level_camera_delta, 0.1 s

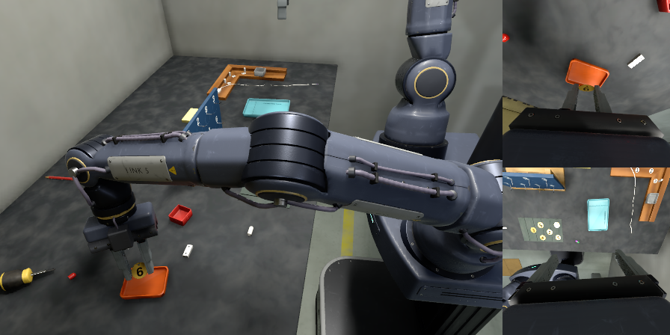R 70 232 874, 0 100 0, 14 0 99, 110. L -239 524 320, 10 95 -29, 95 0 30, 29. Camera 577, -4 66 75, 100 5 0

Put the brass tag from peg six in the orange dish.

R500500500500500500500 L500503500500500500471
